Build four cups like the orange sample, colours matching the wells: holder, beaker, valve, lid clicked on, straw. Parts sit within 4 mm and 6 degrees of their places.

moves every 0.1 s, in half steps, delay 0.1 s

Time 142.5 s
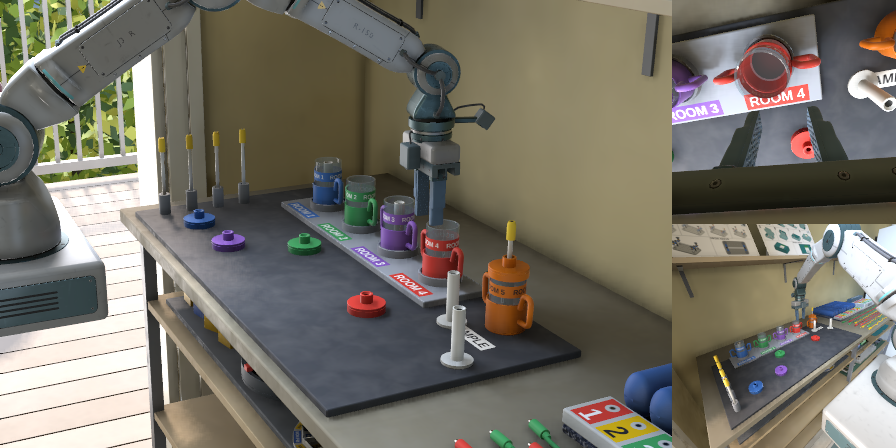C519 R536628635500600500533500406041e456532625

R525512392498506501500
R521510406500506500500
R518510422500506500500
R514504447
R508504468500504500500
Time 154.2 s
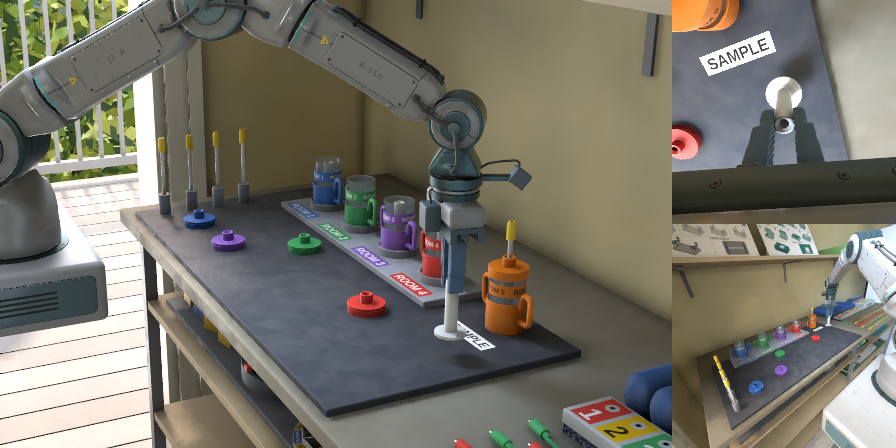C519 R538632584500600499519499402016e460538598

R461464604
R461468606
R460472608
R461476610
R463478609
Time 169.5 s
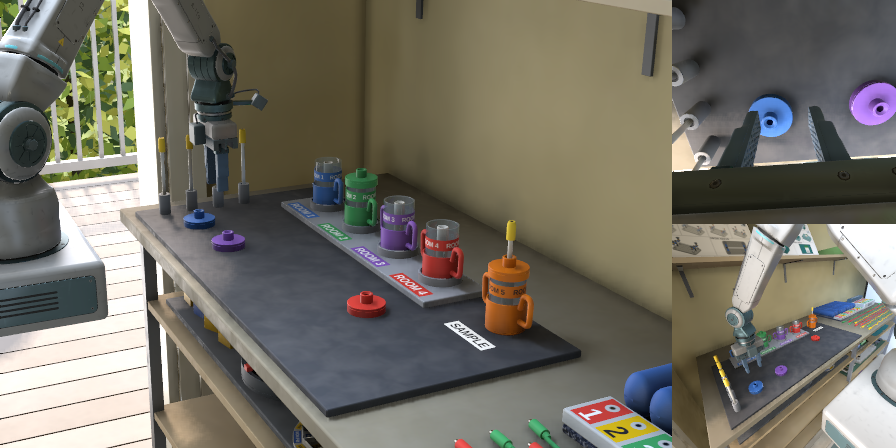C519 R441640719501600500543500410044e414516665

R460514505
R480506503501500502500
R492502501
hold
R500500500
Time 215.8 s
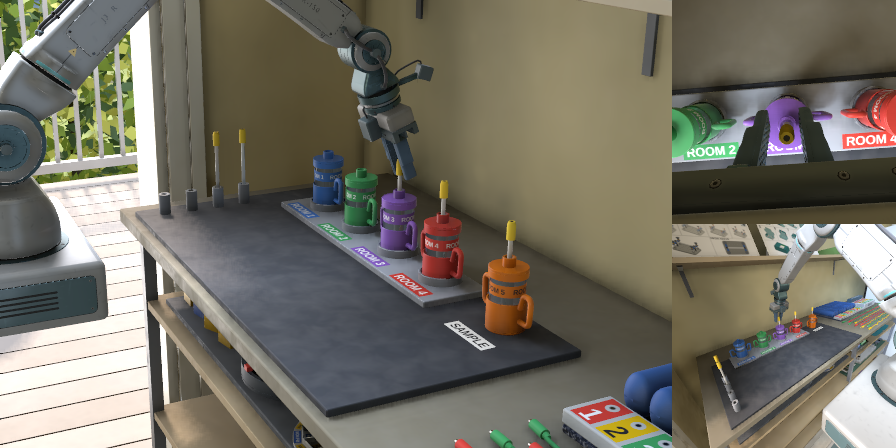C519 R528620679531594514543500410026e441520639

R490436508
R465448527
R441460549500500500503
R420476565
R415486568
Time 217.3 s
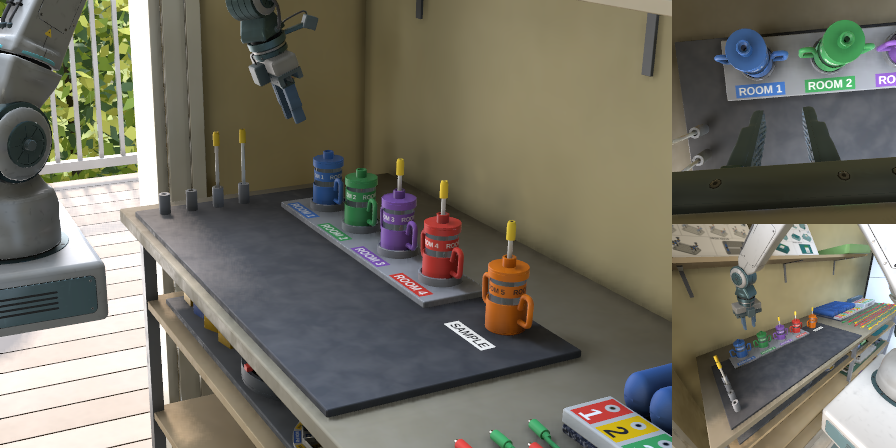C519 R478607720531594514543499410033e409508654

R413516569
R413516569503500501500
R415516568
R418516565
R429516558
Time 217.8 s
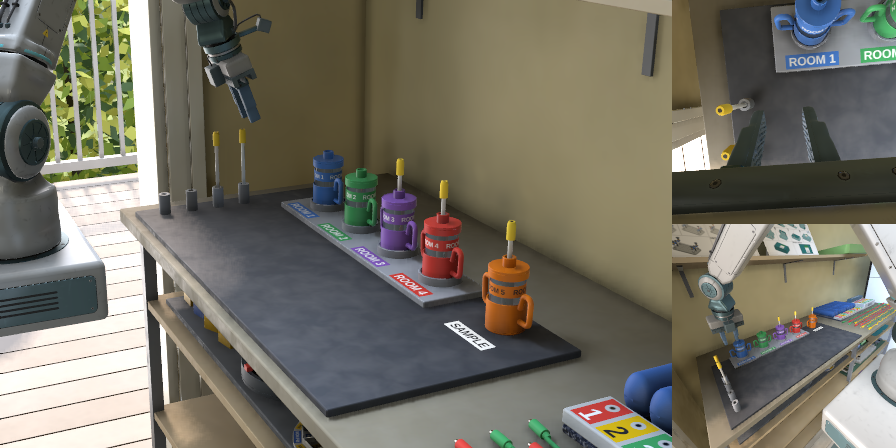C519 R456611738531594515543500410033e400511663

R442512549
R462508532
R477504518
R490502508
hold
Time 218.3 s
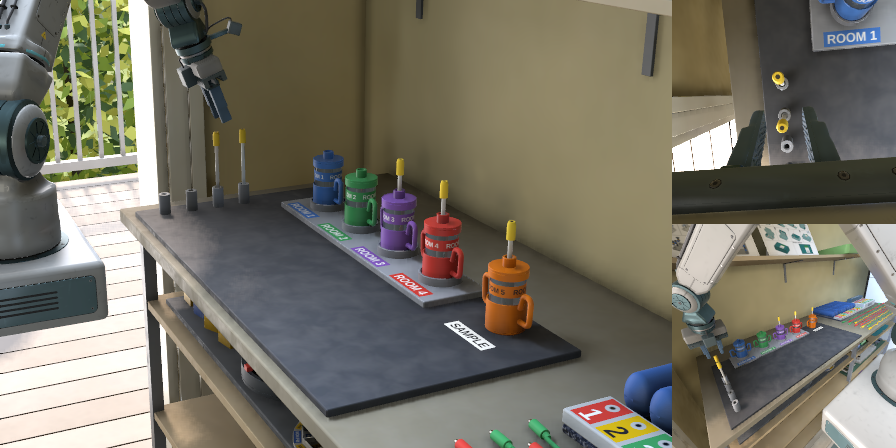C519 R443614749531594515543500410033e395514670

R500500500
hold
R500502500
R500510500
R500522500
R500540500498500501500
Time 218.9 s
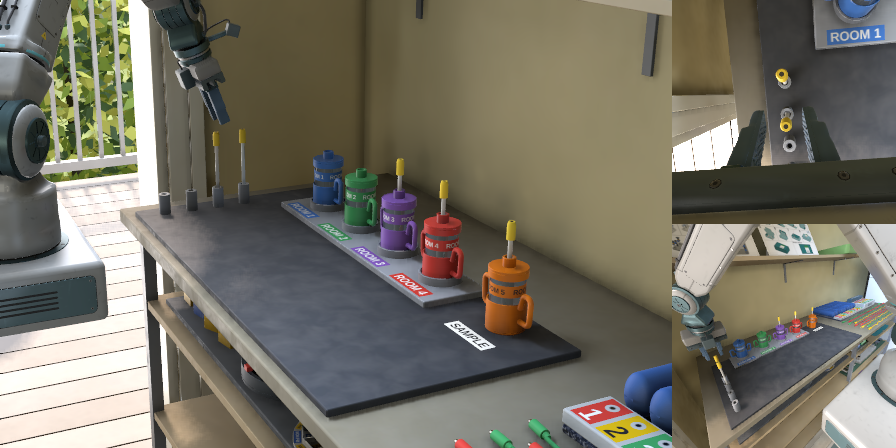C519 R442615750531594515543500410033e395515671

R500556500
R500562500
R499556498
R499540498
R500526500500500500477
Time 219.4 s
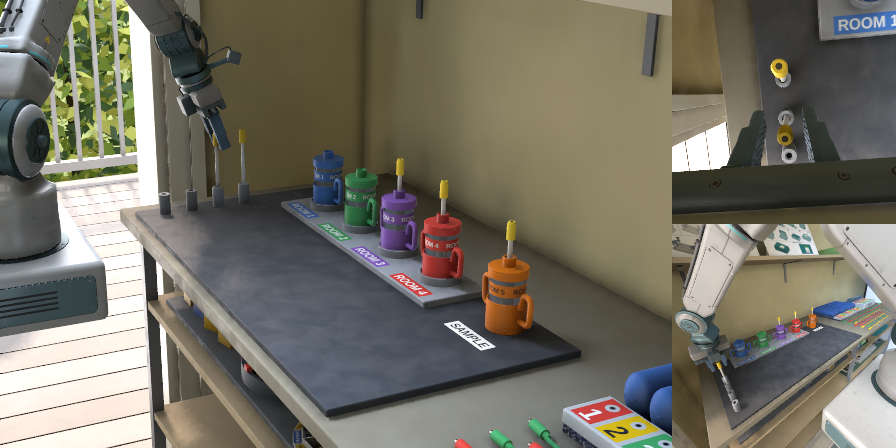C519 R442629750531594514543500410033e396520676

R500512500
R500504500
hold
R500504500500498500497
hold
R500504500500500500500
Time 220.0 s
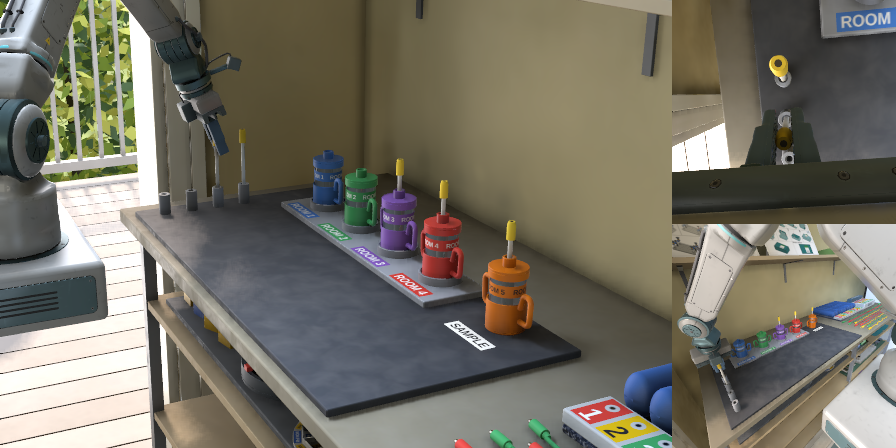C519 R442631750531594514543500410012e396521678

hold
R500502500
R500490500
R500476500
R502456499
R501446497
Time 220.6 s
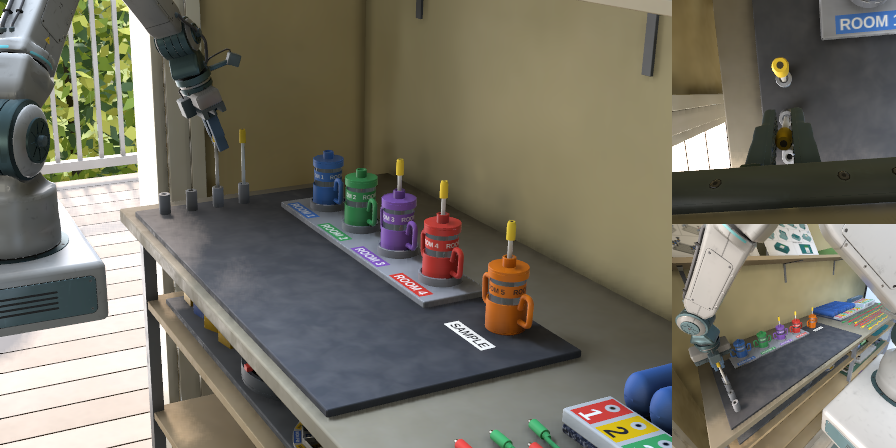C519 R442626750531594514543500410012e396519676

R505442496
R514442491
R543446477
R569452460
R590458449
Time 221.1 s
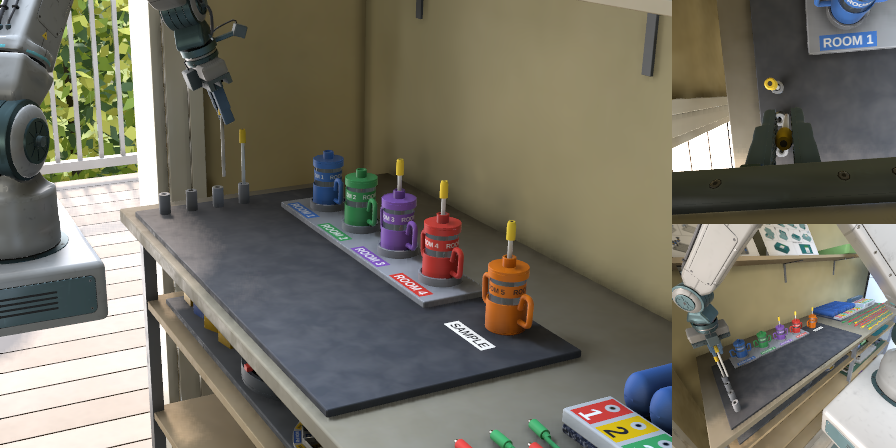C519 R448613747531594515543500410012e397514670

R595464445
R600468446
R600470446
R601472443
R601476443
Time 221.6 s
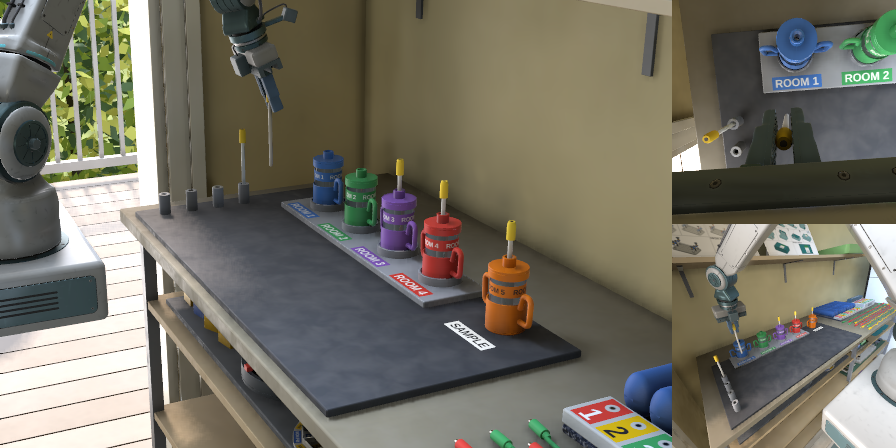C519 R475604731531594515543500410012e409511659

R601478443
R599478444
R599478444
R597480444
R587484452
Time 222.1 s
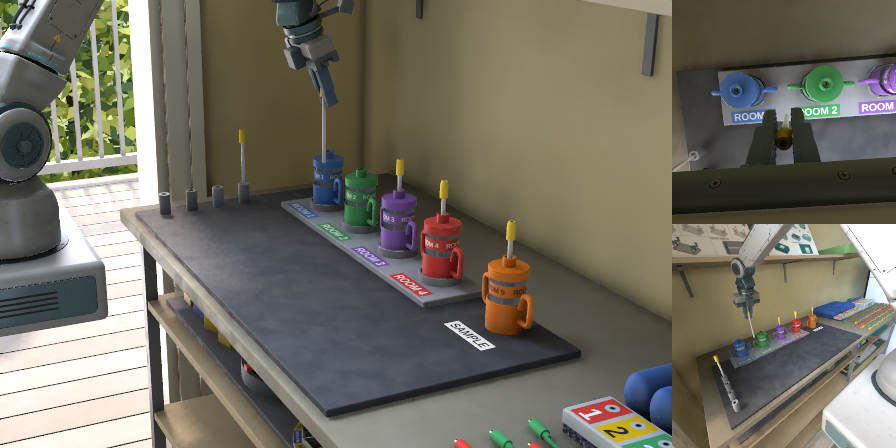C519 R498599718531594515543500410012e419512654

R573488459
R550490473
R532494481
R515496493
hold
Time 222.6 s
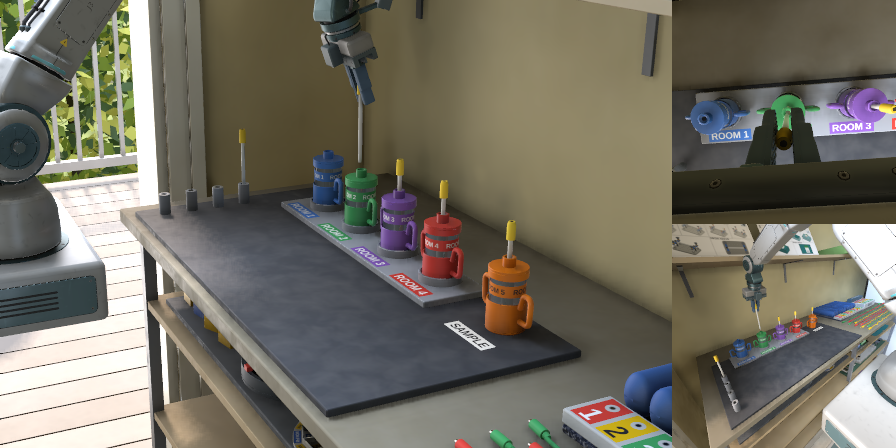C519 R513596709530594515543500410012e427515650

hold
R498500501
R500502500
R500510500
R498518501
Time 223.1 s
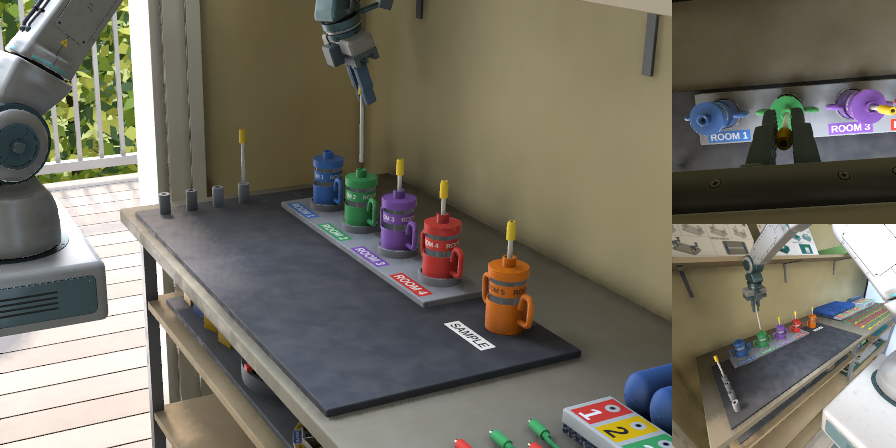C519 R513597710531594515543500410012e428515650

R498524501
R498528501
R500530500
R500532500
R500536500
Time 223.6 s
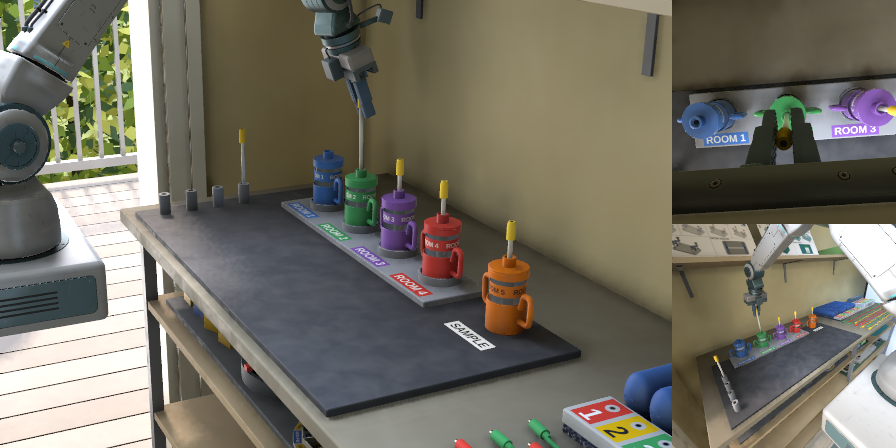C519 R513604710531594515543500410012e429517652

R500542500
R500552500
R500562500
R500566500
R502560499
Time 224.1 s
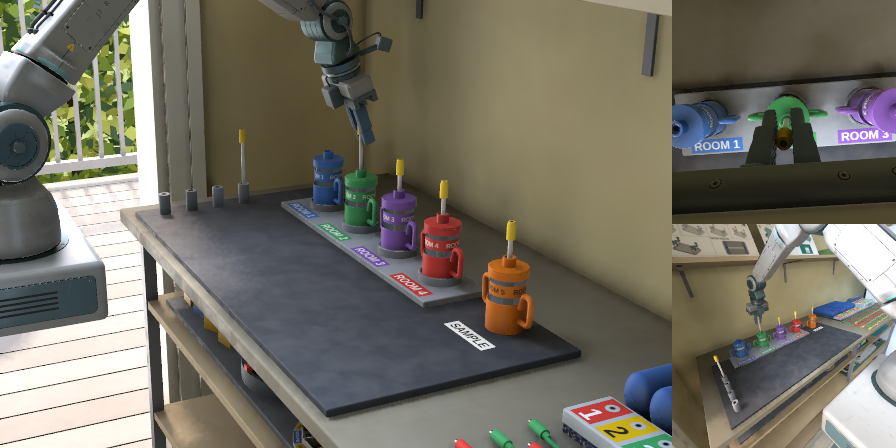C519 R513616710531594515543500410012e431520654

R500544500
R500528500
hold
hold
R500502500500500500514
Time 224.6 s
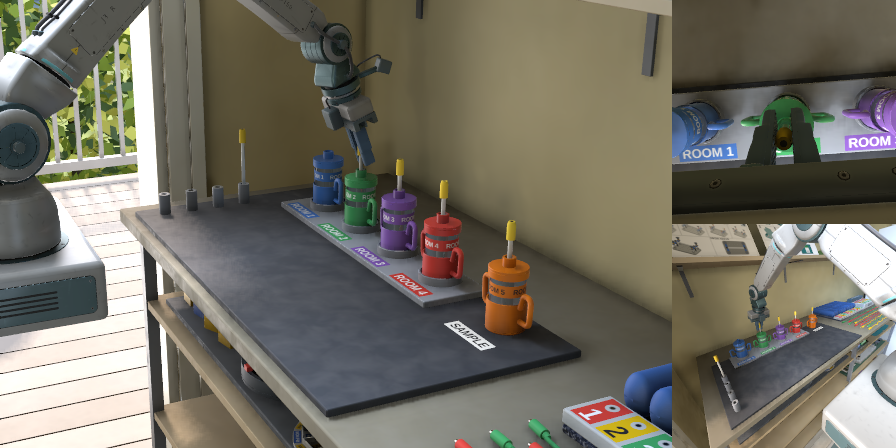C519 R513624710531594515543500410012e434523656

hold
R500502500
hold
hold
R502490499
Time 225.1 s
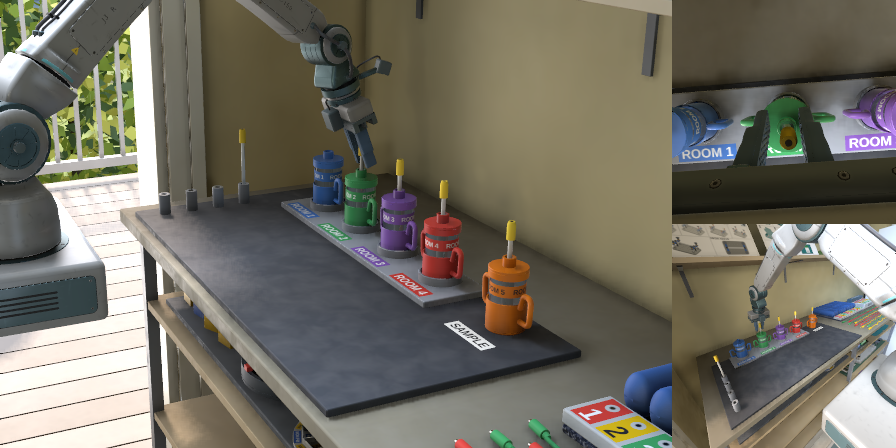C519 R513625710531594515543500410026e434524656

R500478500
R500460500
R500446500
R498440501
R494442502
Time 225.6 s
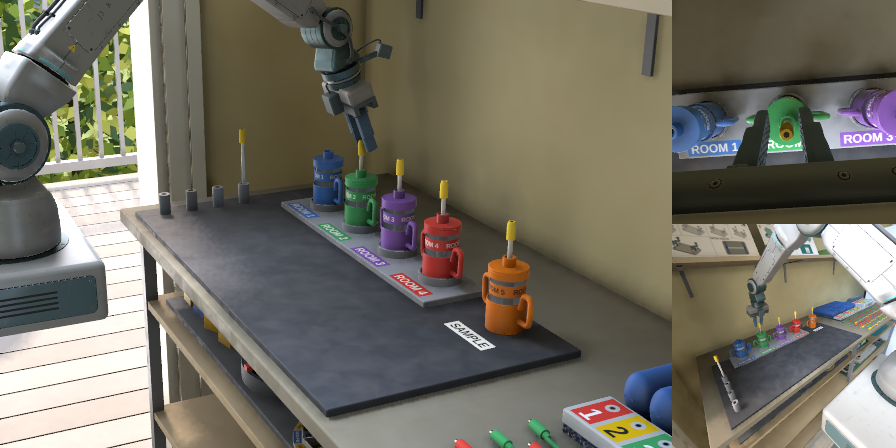C519 R513616710531594515543500410026e432521655

R476454516
R455468536500500500504
R432484554
R420494563500500500503
R414502565
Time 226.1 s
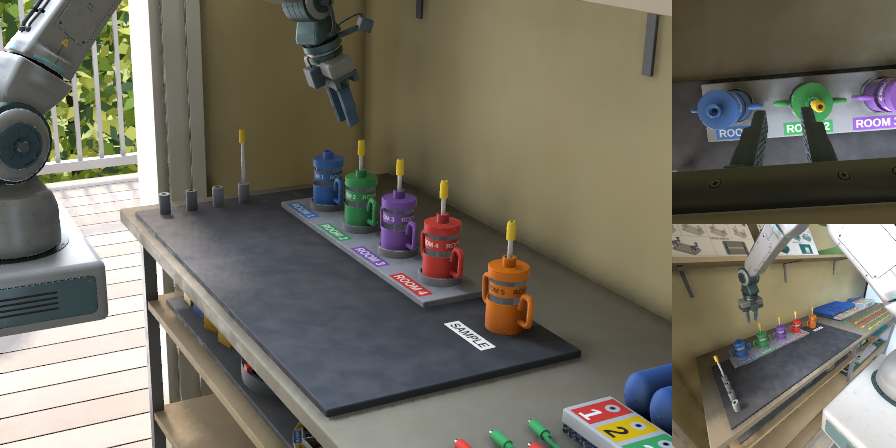C519 R500607720531594515543500410033e423516657

R413506567
R415508566
R415512566
R415514566
R415514566
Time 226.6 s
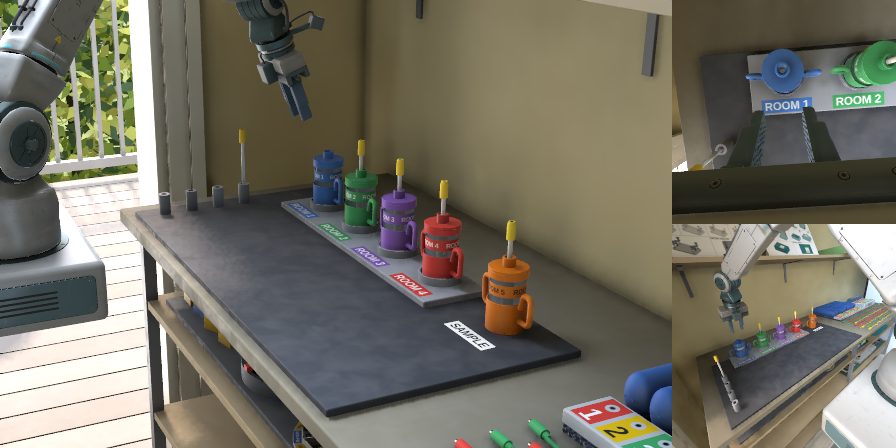C519 R480609735531594515543500410033e414516663

R416514564
R418516563
R427514558
R438512548
R456508534
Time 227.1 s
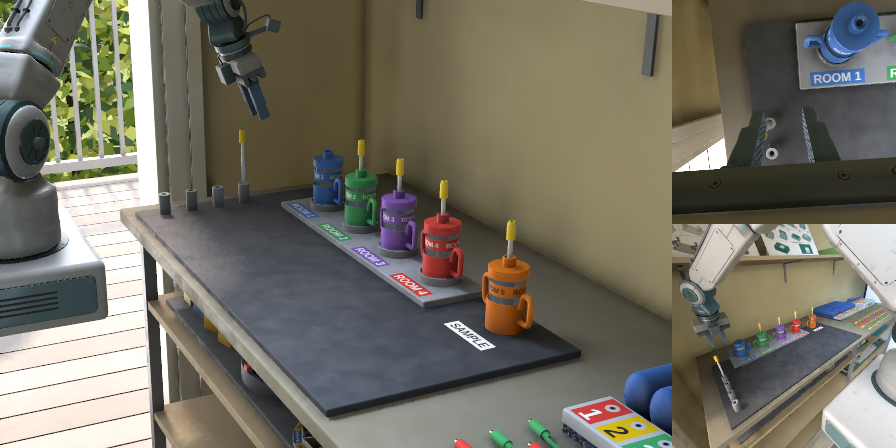C519 R459613753531594514543500410033e403520674

R472504522
R487504511
hold
R500500500
hold
hold
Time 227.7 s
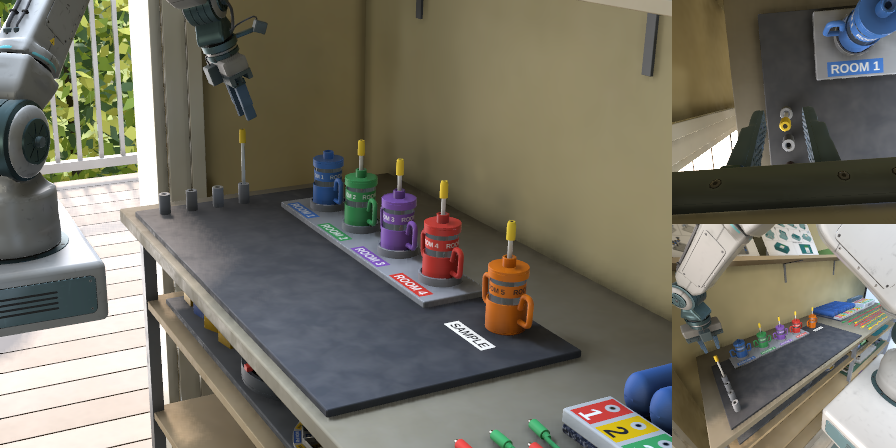C519 R455614756531594515543500410033e401521676

R500506500
R500516500
R500536500
R500554500
R500562500
R500558500
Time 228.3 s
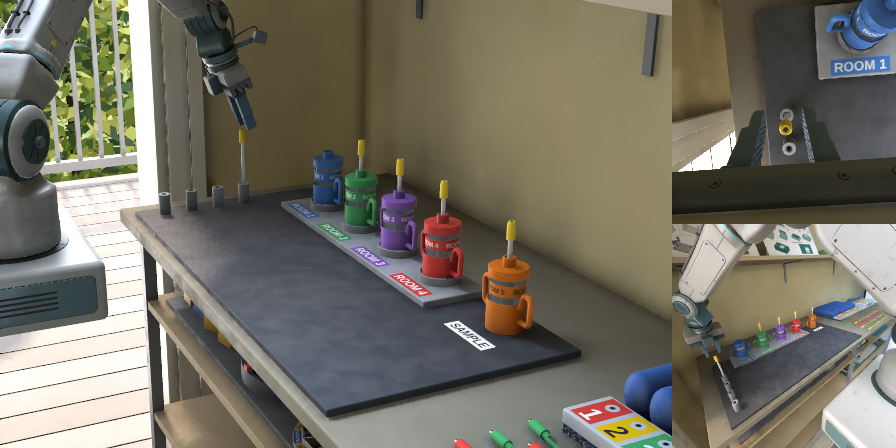C519 R455622756531594514543500410033e402524679

R499544498
R499530498502500499477
R500516500
hold
R498506501
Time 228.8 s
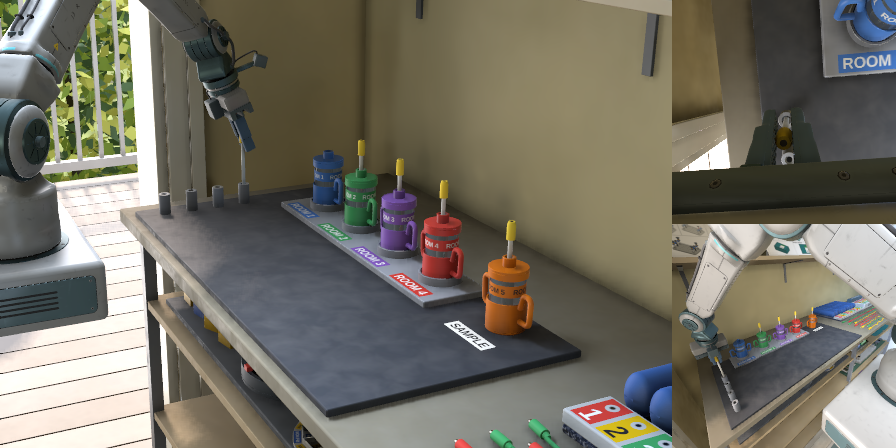C519 R455630756531594515543500410012e402527681

hold
R500506500498500501497
R500506500
hold
hold
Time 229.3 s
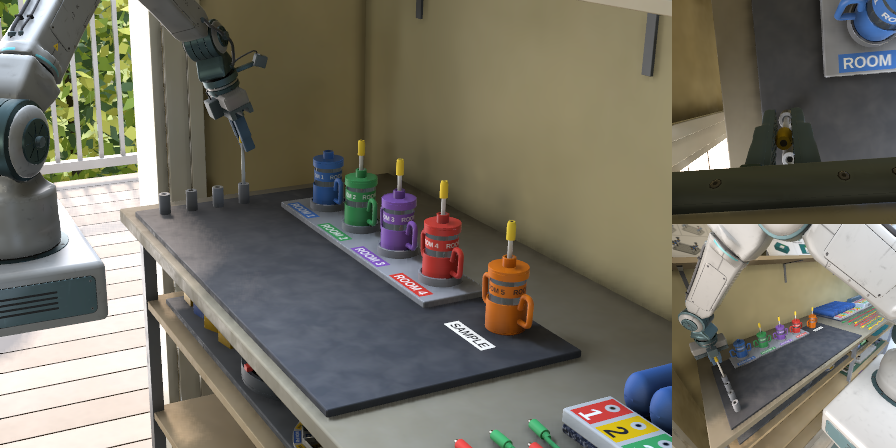C519 R455630756531594515543500410012e402527682

R499498498
R499486498
R500468500
R500452500
R500446500
R502444499
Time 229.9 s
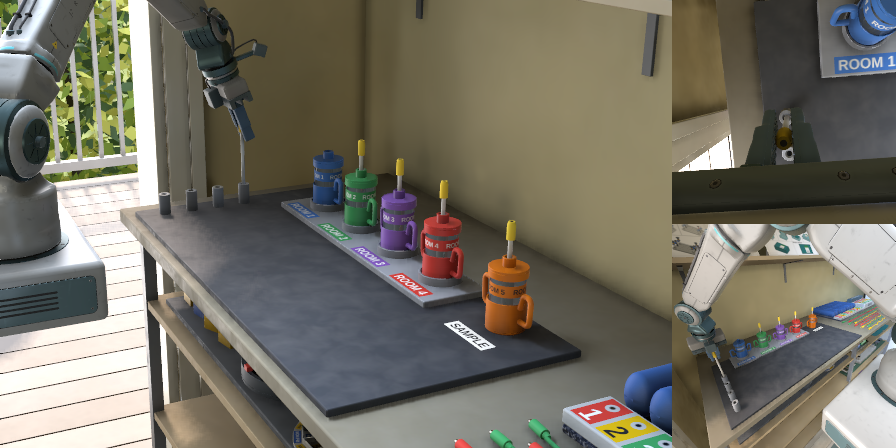C519 R455624756531594515543500410012e402525680

R518442492
R544438485
R568442477
R583446472
R590454468
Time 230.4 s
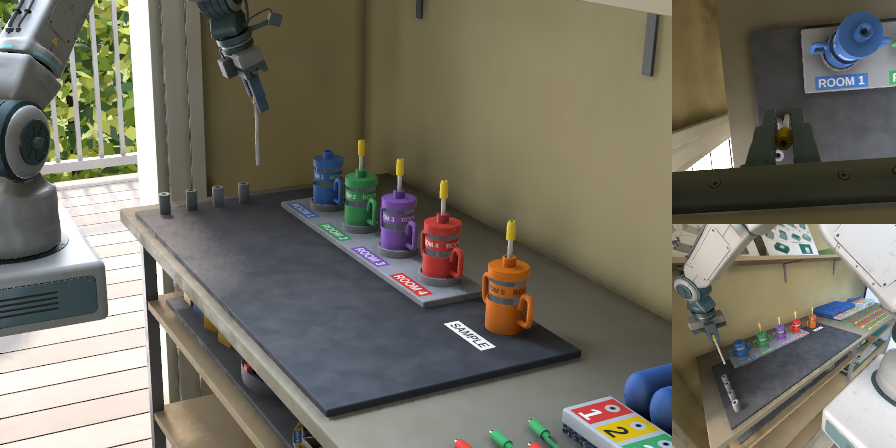C519 R464609753531594515543500410012e405520674

R593458469
R593464469
R593468469
R583472472
R568476477502500499500
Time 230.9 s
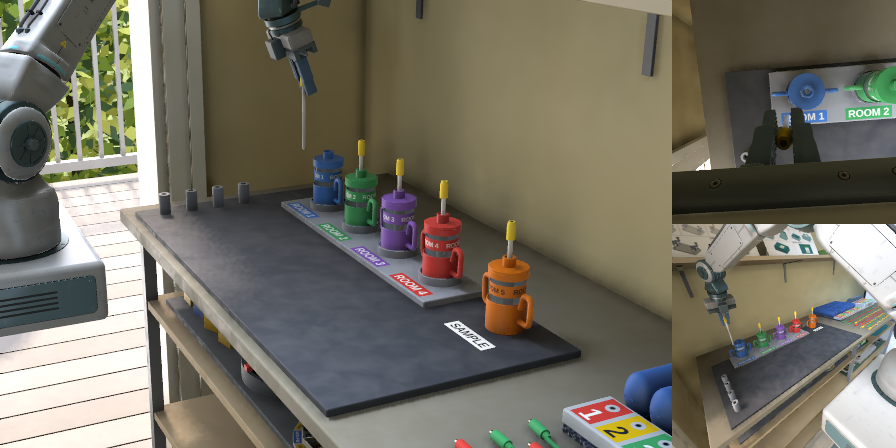C519 R490598744531594515543500410012e419522668

R547484484
R532490487
R517496494
R506498498
hold
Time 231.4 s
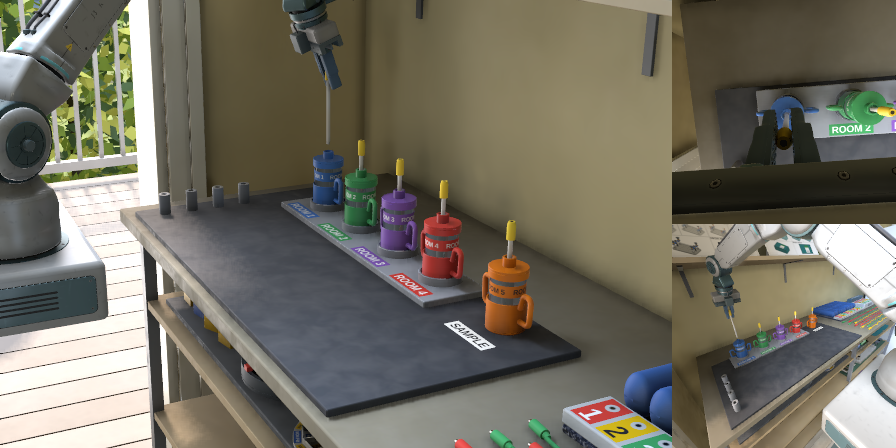C519 R498596741531594516544501410012e422523667

hold
R500508500
R501518502499500498500
R499526503
R498528501
R499528498
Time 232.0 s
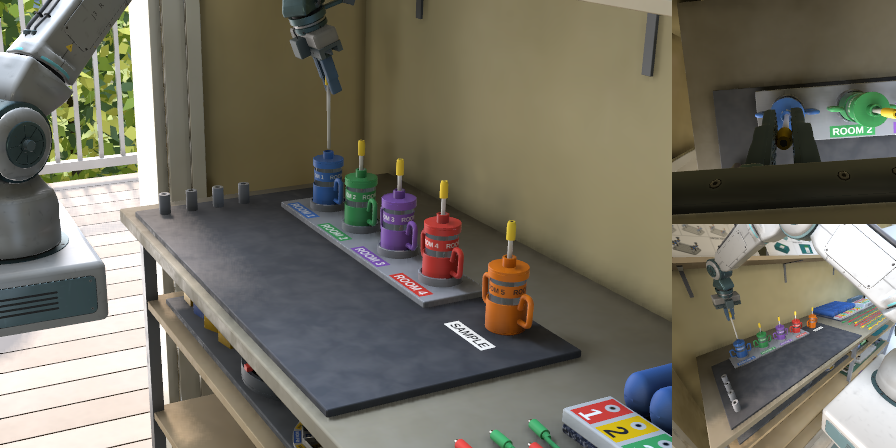C519 R497599741532594515544500410012e422524668

R502530499
R500536500
R500544500
R500554500
R500562500
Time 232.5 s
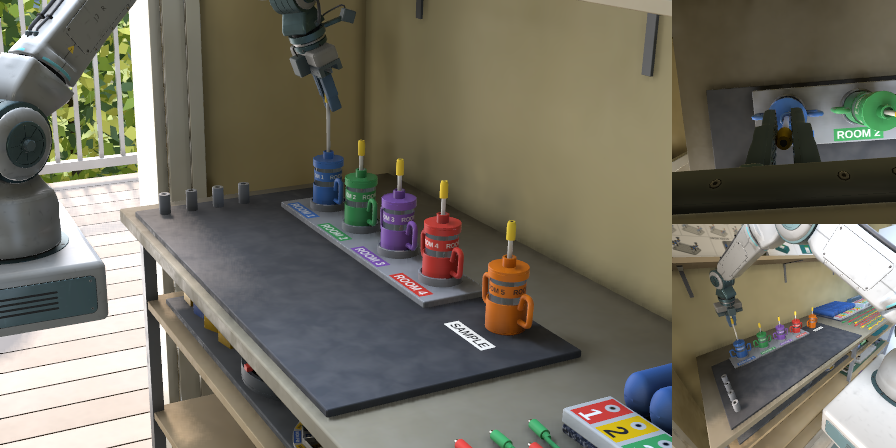C519 R497608741532594515543500410012e423526669

R500564500
R500560500
R500544500
R500528500
hold
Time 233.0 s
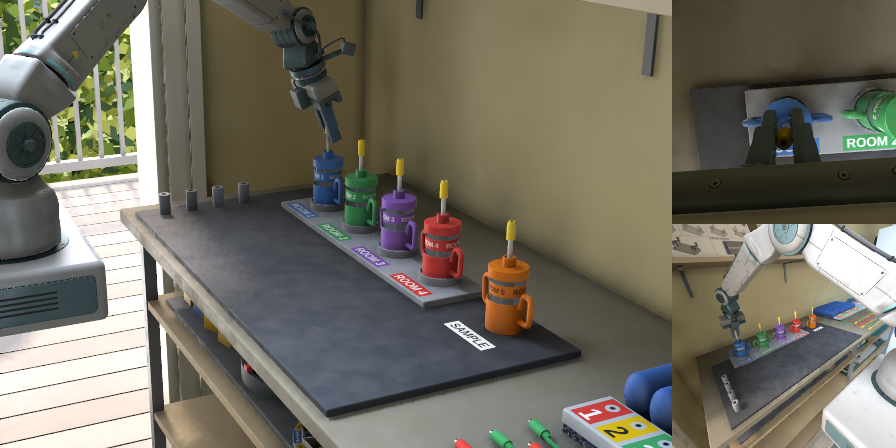C519 R498623741532594515543500410012e426531673

R499504498
hold
hold
R500502500499500503514
hold
R500502500500500500500
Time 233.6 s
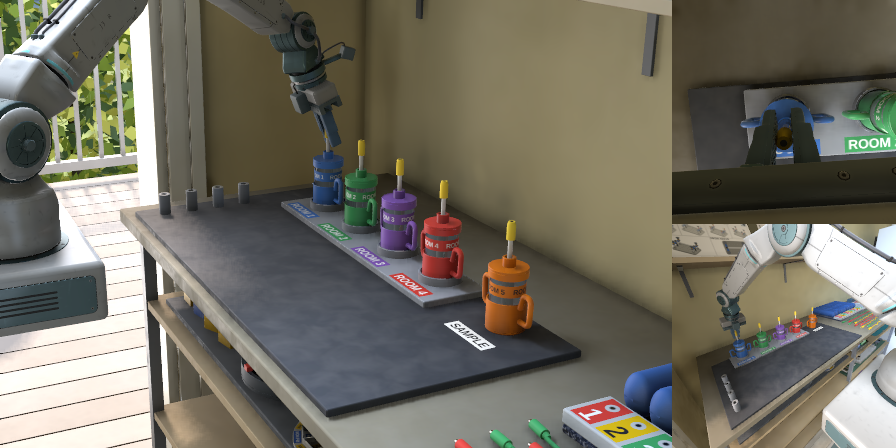C519 R497624741532594515543500410017e426531673

hold
R500492500
R500482500
R500468500
R500452500
